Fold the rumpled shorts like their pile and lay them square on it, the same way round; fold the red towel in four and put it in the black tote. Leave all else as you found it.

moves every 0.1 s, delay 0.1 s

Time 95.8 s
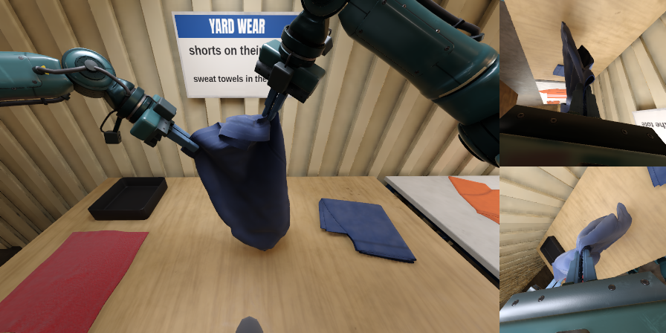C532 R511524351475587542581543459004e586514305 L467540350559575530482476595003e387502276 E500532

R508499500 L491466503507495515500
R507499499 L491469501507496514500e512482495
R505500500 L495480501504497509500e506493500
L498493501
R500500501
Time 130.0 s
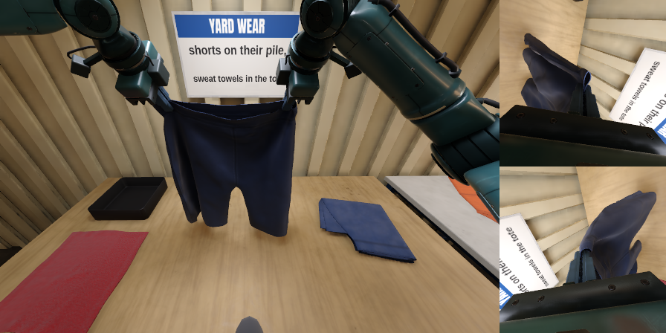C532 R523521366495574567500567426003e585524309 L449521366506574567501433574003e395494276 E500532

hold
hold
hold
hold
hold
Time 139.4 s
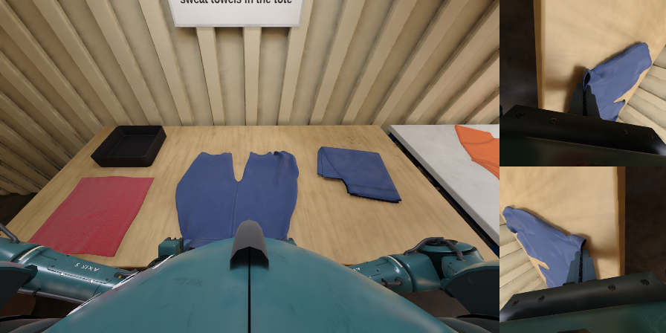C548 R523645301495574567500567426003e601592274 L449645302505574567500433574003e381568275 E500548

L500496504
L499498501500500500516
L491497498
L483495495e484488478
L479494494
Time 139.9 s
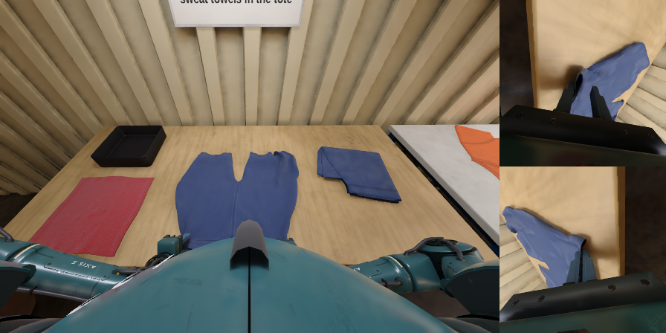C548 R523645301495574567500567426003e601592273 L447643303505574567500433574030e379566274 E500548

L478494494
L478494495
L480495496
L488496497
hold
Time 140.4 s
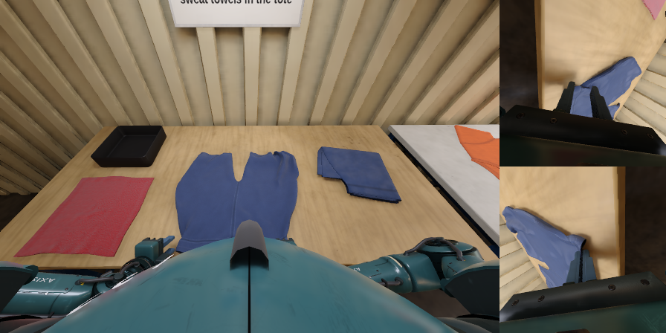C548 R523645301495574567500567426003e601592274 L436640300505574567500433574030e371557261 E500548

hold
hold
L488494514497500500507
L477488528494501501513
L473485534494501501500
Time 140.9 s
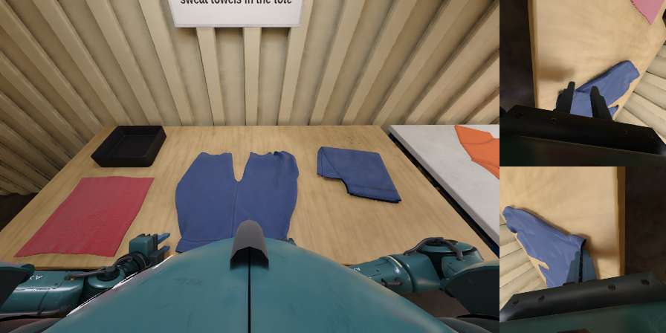C548 R523645301495574567500567426003e601592274 L431638304505576565500435576035e370554259 E500548

L473485533494500500511
L473485533493500500500
L475485534494500500510
L485486539496500499500
L495489543
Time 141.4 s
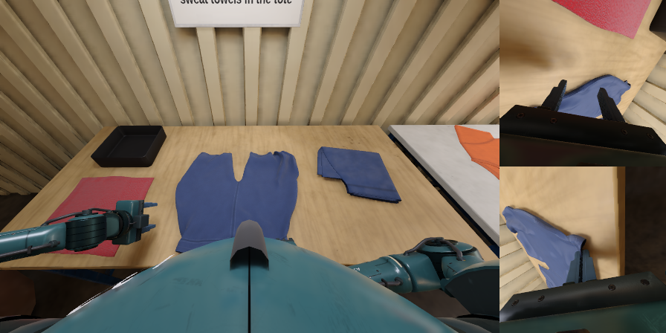C548 R523645301495574567500567426003e601592274 L418629322505583556501444583060e367543252 E500548

L501491546498501499500
L501491546
L501490546499501499500e509498532
L501491545
L500490545499500499500
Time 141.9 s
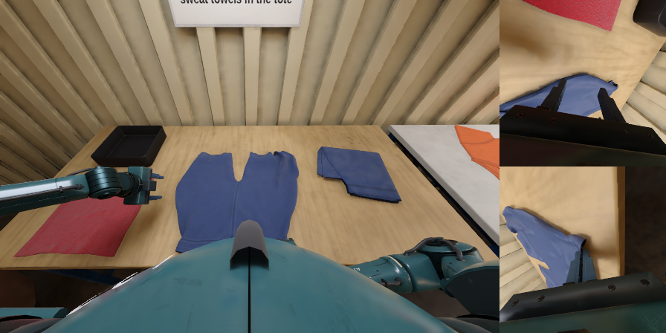C548 R523645301495574567500567426003e601592274 L418623349508584553501447585060e371542269 E500548

L500491545
L500490546499501499500
L501491546
L501490547499501499500
L501491545
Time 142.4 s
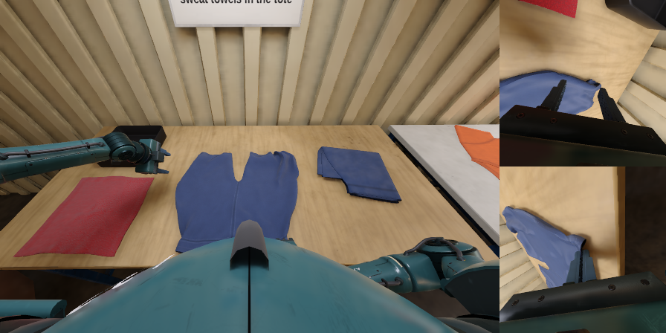C548 R523645301495574567500567426003e601592274 L418619371511585551501448586060e378542282 E500548

L500490545499500499500e524499531
L501491542499500499500e525501529
L501494527e517500518
Le506501507
hold
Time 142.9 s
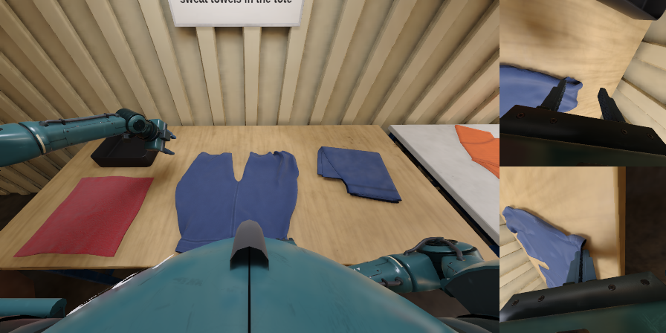C548 R523645301495574567500567426003e601593273 L419614391512586550500450587060e389542296 E500548

hold
L499500500
hold
R500500500 L499500500
hold
R500499500e500504504 Le499505499
Re500510505 L500499500e498508498
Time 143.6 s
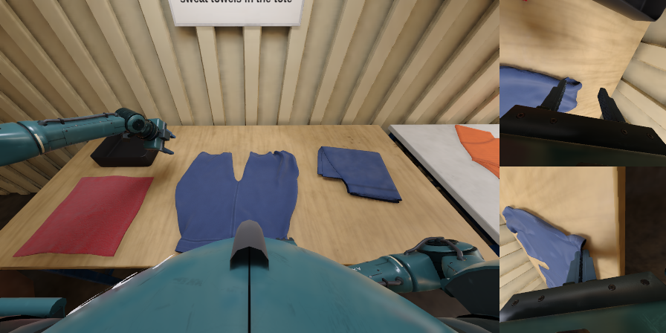C548 R523644301495574567500567426003e601592274 L418614391512586550500450586060e389541297 E500548

Re501514504 L500499500e497510498
R500499501e500515504 Le497510498
Re500516504 Le498511498
Re499517504 Le498512498
Re499516504 Le498511498
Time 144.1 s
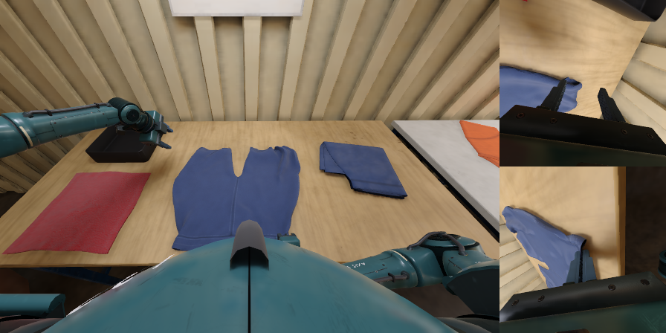C548 R523635301495574567500567425003e601590276 L418605391512586550500450586060e388538295 E500548

R500501500e498515504 L500501500e499510499
Re498512503 Le499508499
hold
hold
hold
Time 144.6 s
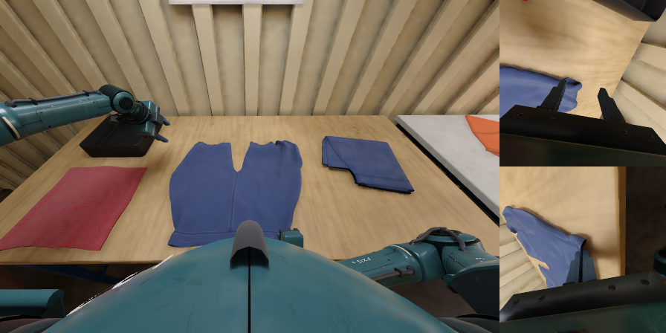C548 R523628301495574567500567426003e601589278 L419597391512586550500450586060e387535294 E500548

hold
hold
hold
L500505502498493498480
L501509504495487495500
L502511505494484493500
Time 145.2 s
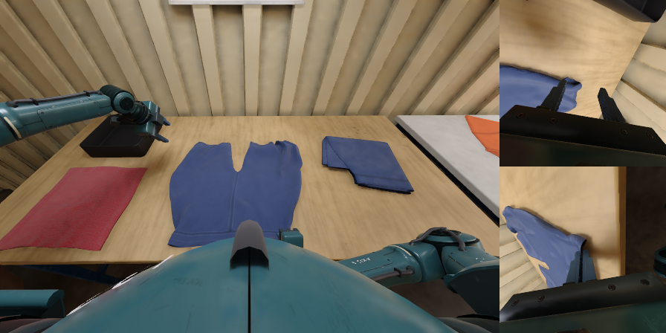C548 R523628301495574567500567426003e601590278 L419598391512586550496450587058e387535295 E500548

L502510505495483493500
L501510505495483494500
L502510505495484494500
L502510505495484493500
L502510505495484493500
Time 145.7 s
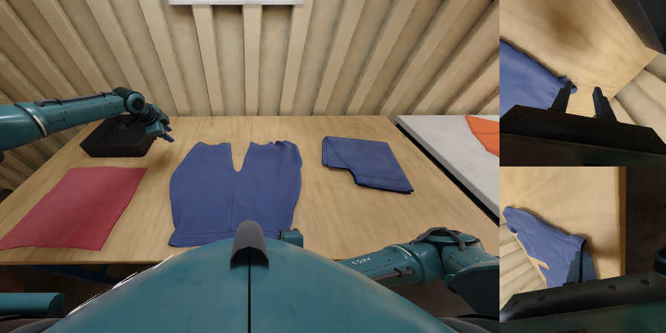C548 R523628301495574567500567426003e601590278 L420604394508590544464462585040e393538300 E500548

L502510504495484494500
L502510504495483494500
L502510505495483493500
L502510505495484493500
L502510504495484494500
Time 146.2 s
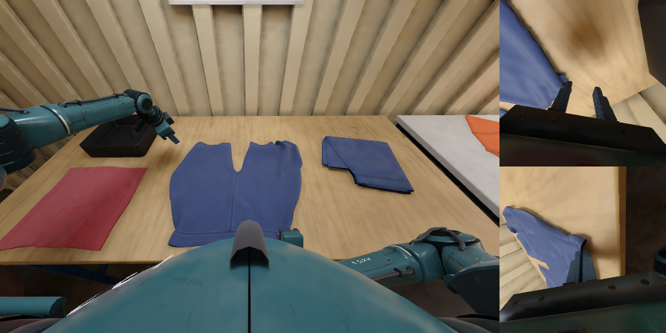C548 R523628301495574567500567426003e601590278 L421609396508592537435476572040e399541305 E500548

L502510505495484494500
L502510505495484494500
L503510504495484493500
L503510504495484493500
L502510505495484494500
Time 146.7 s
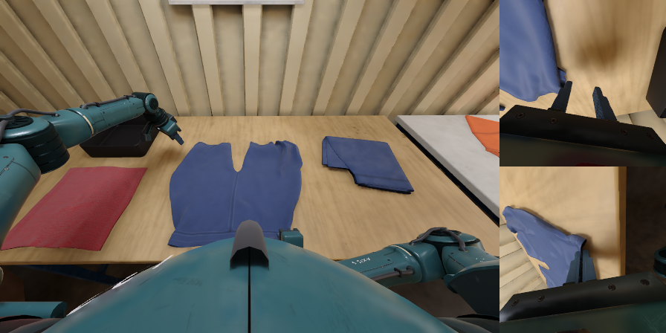C548 R523628301495574567500567426003e601590278 L422615399509595531414492551040e407546309 E500548

L503510506495484494500
L503509505495485494500
L501506502497490496500
L500502501
hold
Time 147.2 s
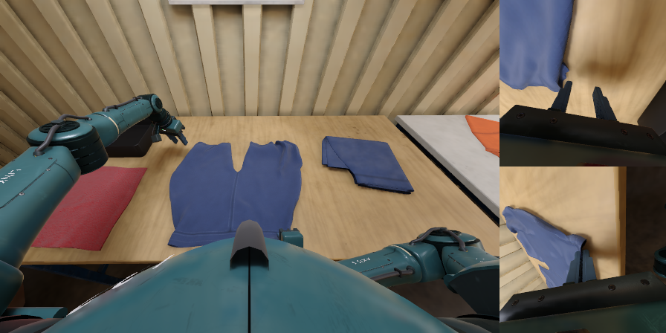C548 R523628301495574567500567426003e601590278 L423619401512596525404505527040e419551314 E500548

hold
L503507500
L506514499
L508518499
L506516500
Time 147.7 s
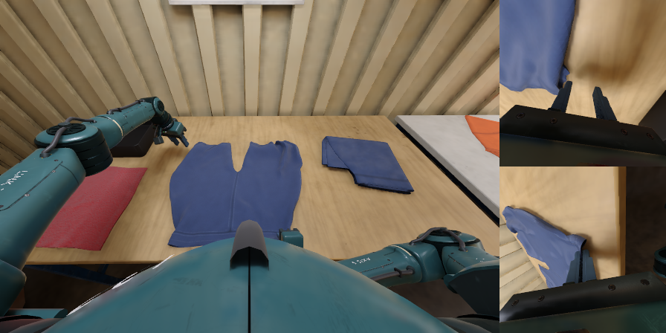C548 R523628301495574567500567426003e601590278 L425623401512596525404505527040e422553314 E500548

L508513499
L509508499
L508505499
L507503499
L507502499
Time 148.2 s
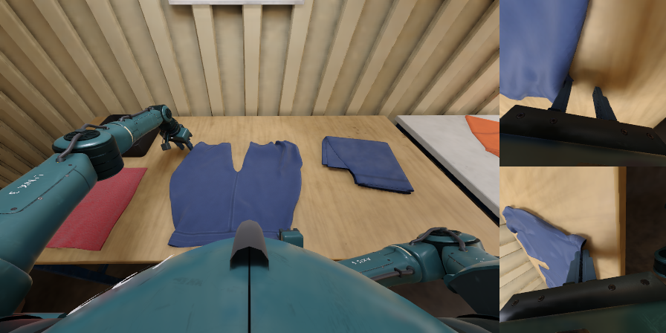C548 R523628301495574567500567426003e601590278 L429628400512596525404505527040e424556314 E500548

L507502499
L504503499
L501505500
L500506500
L501507500
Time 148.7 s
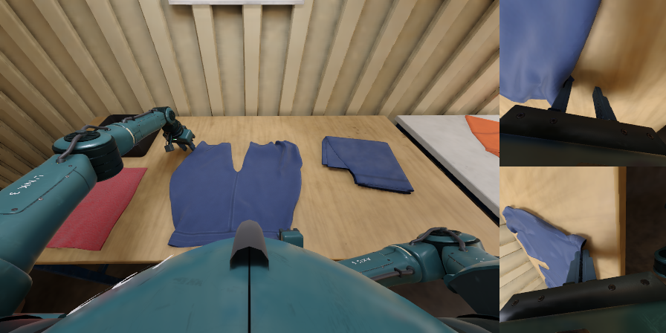C548 R523628301495574567500567426003e601590278 L431629400512596525404505527040e424556314 E500548

L500508499
hold
hold
L497507501501500501500
L494507502502499501500
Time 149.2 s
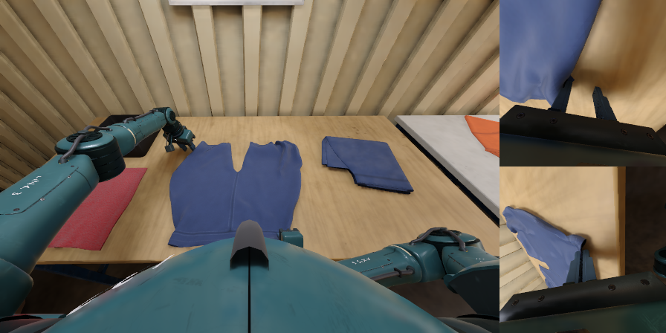C548 R523628302495574567500567426003e601590278 L431629400511596526404504526040e425556314 E500548

L490506503502498502500e494498499
L489506502502498503500
L488505502502498503500
R499500501 L489505502502498503500
L489505503502498504500
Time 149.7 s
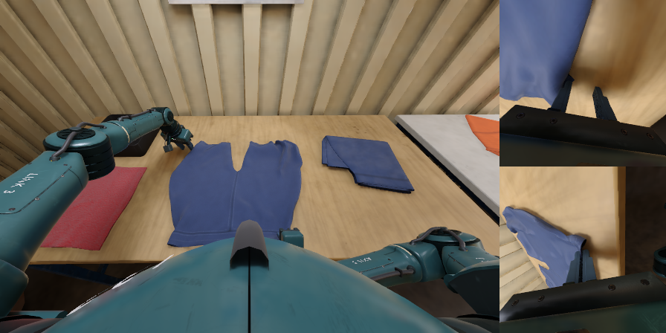C548 R523627302495574567500567426003e601589278 L428628402509595530403501524040e421554314 E500548

L489504503502498504500
L488504502502498504500
L488504502502498503500
L489504502502498503500
L490503502502498503500
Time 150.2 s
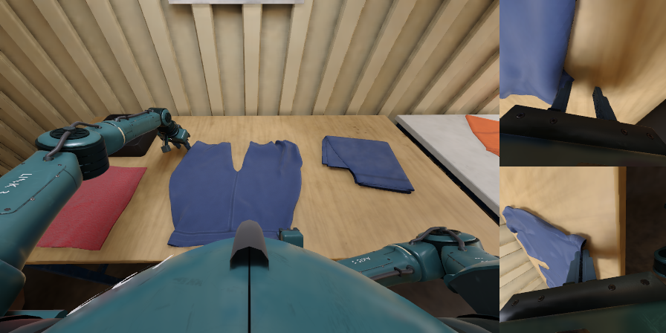C548 R523627302495574567500567426003e601590278 L423628403504594534402496520040e419553313 E500548

hold
L495504501501499502500
L497504500
hold
hold
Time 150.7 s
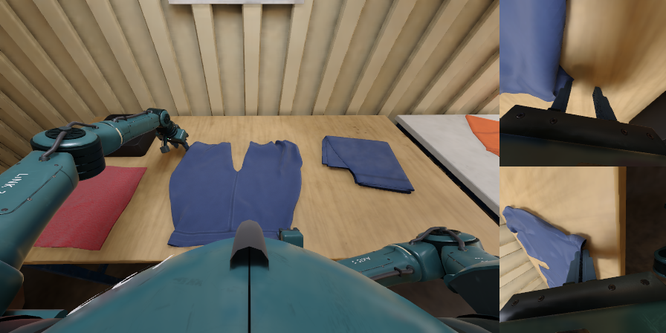C548 R523627302495574567500567426003e601590278 L421628404501593536402494518040e417553313 E500548

L493504502501499501500
L488504505503498501500
L486504506504497501500
L486504505504497500500
L486504505504497500500
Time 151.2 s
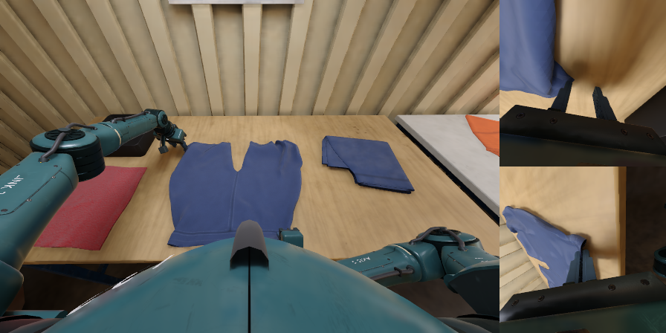C548 R523627302495574567500567426003e601590278 L418628405500592540401493515040e417554312 E500548

L486504506504497501500
L485504506504497501500
L486504506504497500500
L486504506504497500500
L487504505504497501500
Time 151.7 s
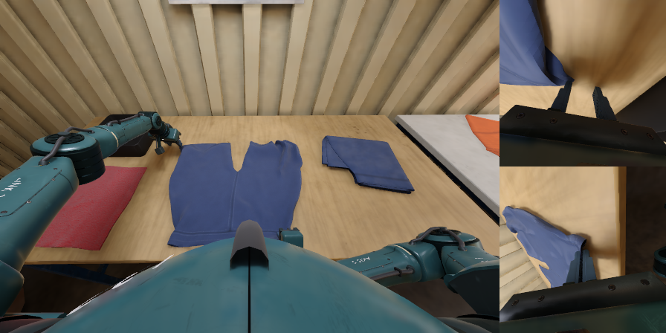C548 R523627302495574567500567426003e601590278 L411627408499588547401494510040e416556312 E500548

L491504503
hold
hold
hold
L495504502501499501500
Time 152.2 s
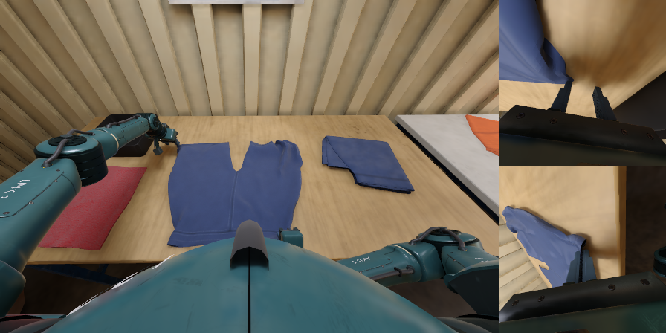C548 R523627302495574567500567426003e601590278 L408627410498586550400493507040e417557312 E500548

L493504503503498500500
L492504504503497500500
L491504504503497501500
L493504505503498501500
L492504504503498501500
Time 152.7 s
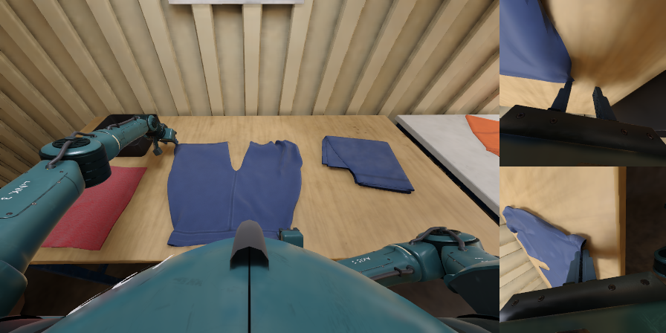C548 R523627302495574567500567426003e601590278 L405627412496584555400494503040e418558312 E500548

L494504502502498501500
hold
hold
hold
L497496497
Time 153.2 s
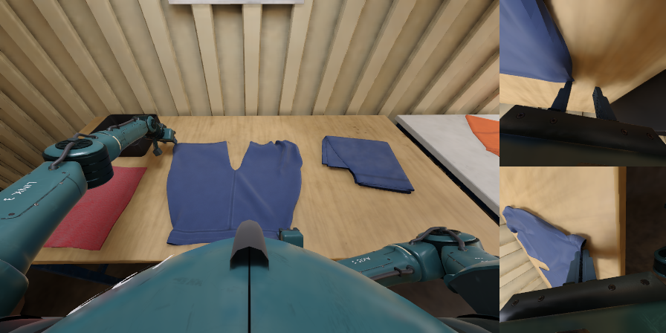C548 R523627302495574567500567426003e601590278 L404627413496582557400494501040e419559312 E500548

L498489493500500501500
L498484491e468476492
L502481490500500500510
L512474488498501498500
L523468484497502497500
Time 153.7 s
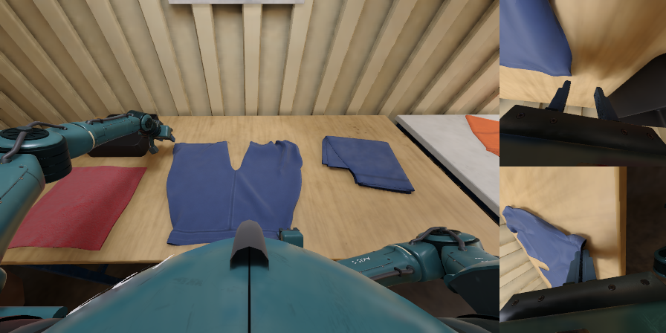C548 R523627301495574567500567426003e601590278 L405620409495582557400493501050e406550308 E500548

L528463483497502497500
L529463483496502496500
L529463483496503496500e490474493
L527466484497503497500
L518478490498502498500
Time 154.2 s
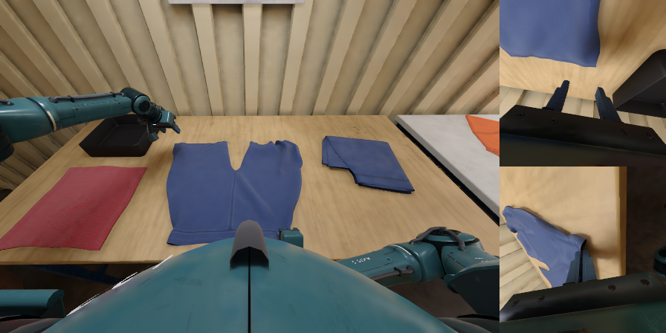C548 R523627302495574567500567426003e601590278 L421599399504586552400501506050e396533302 E500548

hold
L501500500
hold
R500500500500500500522
R500498503
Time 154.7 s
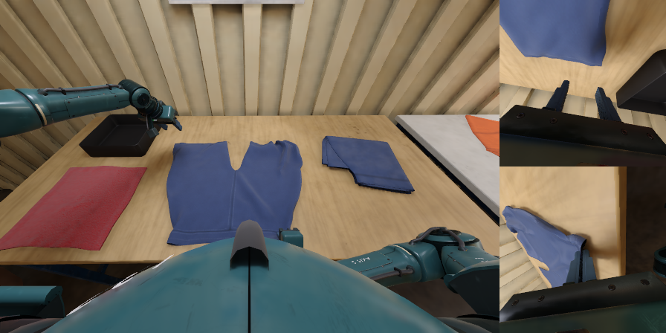C548 R523627302495574567500567426005e601590278 L423597398505586551400501507050e395532302 E500548

R500496505
R500497504
R501500501499500500508
R508501500495501499500
R516503498489501498500
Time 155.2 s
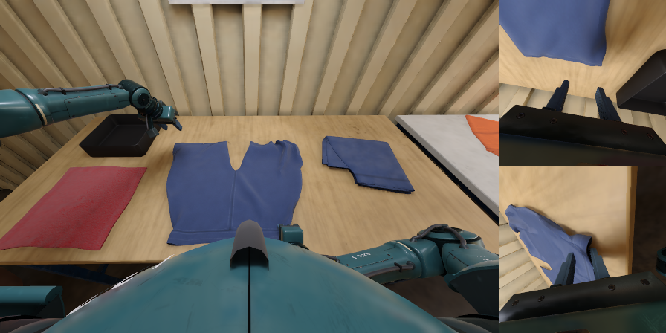C548 R523626303495575566500566425029e601589279 L423597398505586551400502507050e395532302 E500548

R521503500487501498500
R521502501487501498500
R520501501487501498500
R518500501487501499500
R518499501487502499500
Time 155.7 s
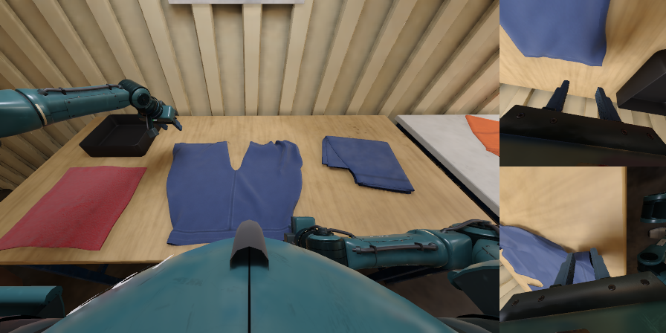C548 R534627303499588547501547412030e609581278 L423597398505586551400502507050e395532302 E500548

R517499500488501499500
R511499500492500499500
R504500500
hold
hold
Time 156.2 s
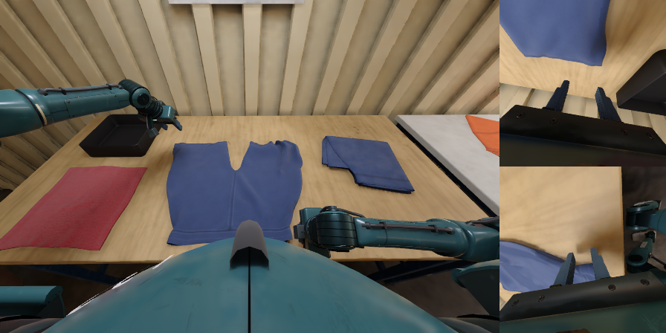C548 R539626303500594533500533406030e615575277 L423597398505586551400502507050e395532302 E500548

R507495515501505502505 L508499489498499499510
R515489530501509504510 L517498477496499499500
R518486536501510505500 L520497473496499500500
R518486537501509505505 L520498473496498500500
R518487537501509505500 L519498473496498499500
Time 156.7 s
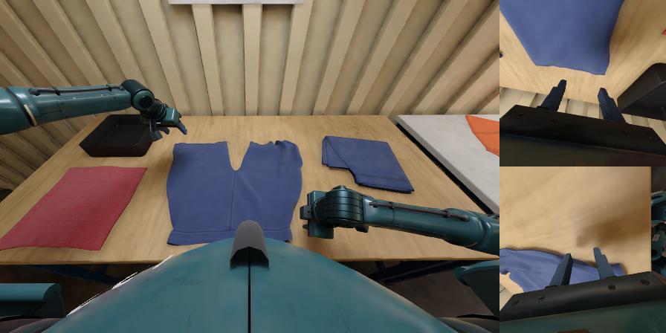C548 R546621317499594534486534407045e620568276 L431597387505589546400503505060e393529299 E500548

R518487537501510504505 L519497473496499499500e496491495
R518487535501510504500 L520497473496499499500e498489496
R517487536501510505510 L521498473496499499500
R510489534501512506500 L521500474496499499500
R502490532502514506500 L522500476495500499500
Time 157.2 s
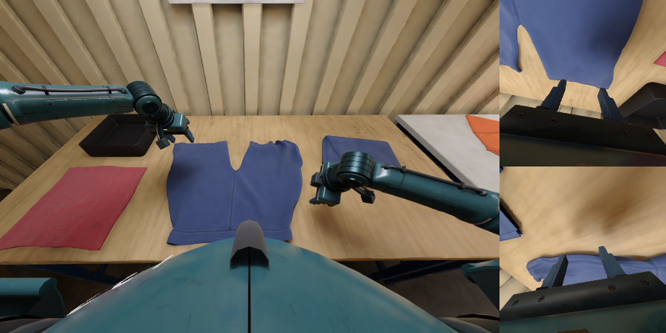C548 R554615334497593535467533411060e622563276 L441595374505591541400504503060e391525298 E500548

R497492531502515507500 L523501476495500500500
R497492531502515507500 L524502476496500500500
R498492530502515507500e489501514 L524502476496501499500
R498492530502515507500 L522502476495501499500
R498491531502515507500 L522501476495500499500
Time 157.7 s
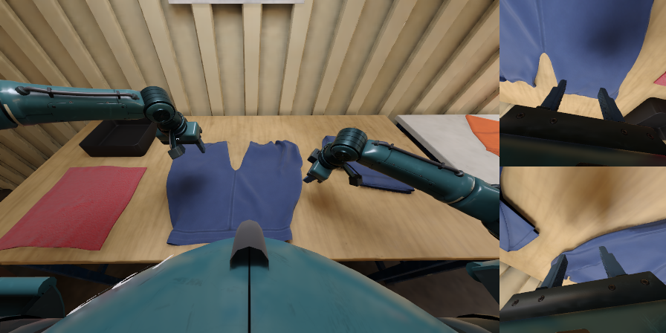C548 R553611351495592539440529425060e617565283 L453596361506594533400506502060e393524299 E500548

R497492531502515507500 L523502475495500499500
R498492531502515507500 L524502475496500499500e511494507
R498491531502515507500 L523502476496500500500e510495507
R498491531502515507500 L523501476496500500500e510496507
R498492530502515507500 L523501476495500499500
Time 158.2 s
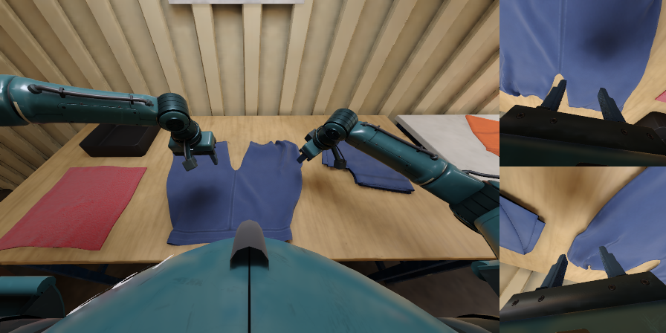C548 R552606368495590543418521446060e610566290 L466597348507596526400507502060e397521302 E500548

R498491530502515507500 L523501476495500499500
R499491531502515507500 L523502475495501499500
R499492531502515507500 L523501476496501499500
R498492530502514507500 L523501476496500499500
R498491530502514507500 L523502475495500499500
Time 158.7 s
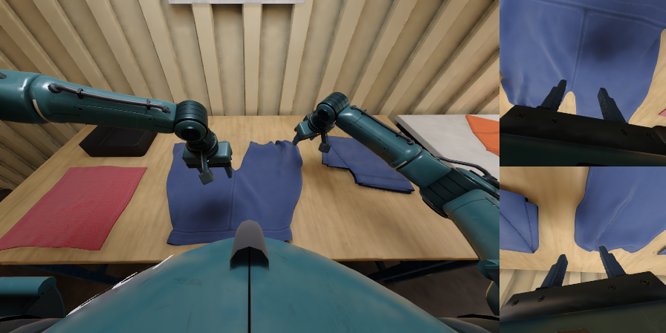C548 R551601386495588547404509474060e598567300 L479598334509598517400508502060e406521307 E500548

R499491531502515507500 L523502476495500499500e518498509
R499491531502515507500 L523501476496500499500
R499492528502514507500 L521501477496500500500
R499495517502509504500 L513501485
R499498506
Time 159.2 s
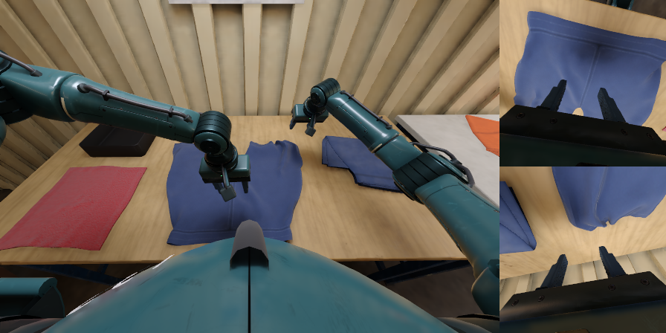C548 R550597399497587550400498498060e589564306 L490598322509599510400509501060e413521311 E500548

hold
R500500500500500500500
hold
R500501500
R500505500e502502500 L500505500e499505500
R500514499e502511500 L500513500e499513500
